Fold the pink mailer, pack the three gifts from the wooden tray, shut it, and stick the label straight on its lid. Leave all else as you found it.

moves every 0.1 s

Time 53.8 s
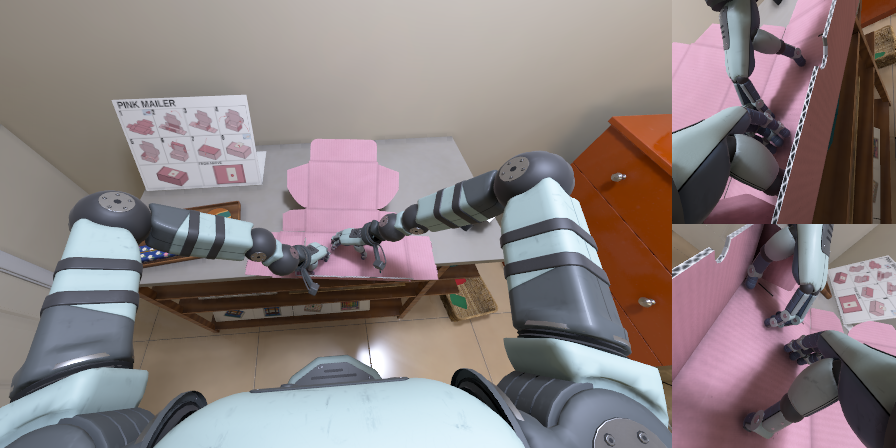C556 R509672341497600501405497531081t514492602i518589604m502589605r489590602e571568315 L486672327498600497443496418045t513487604i517430605m502431605r490434602e419577300 E496556

R500506494499497499500 L498507491497498502500i500506500m502501501
Rm503499500 L499508492i500506500
R500506496499498499500 Li501506500m502504501
L498508493t500491499i500505499m501502500
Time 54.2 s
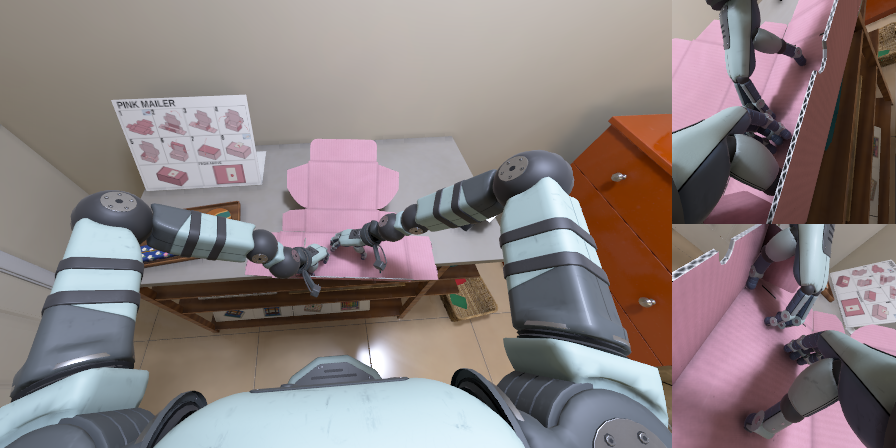C556 R509672340498600501404497529081t513492602i518589604m503589605r489590602e570568315 L486672326497600497446496416044t513487604i517432605m503429605r490434602e419577300 E496556

R501506496m503499501 Lt501482497i500510499m500505499
Lt502477495i500512498m500508499
Rm503500501 L498507494t500507501i500499501m500506501
hold
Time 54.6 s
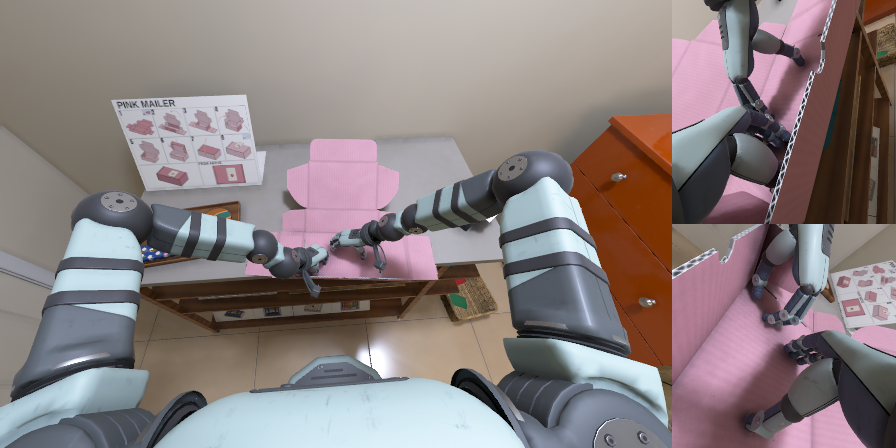C556 R509672340498600501404498528081t513492602i518589604m504589605r489590602e570568315 L486672325497600496445496416022t514470601i517437605m503435604r490434602e419577300 E496556

Rm502499501 Li501497501
L497508495i501497501
L498508496i501497500
Lt500504500m501500500
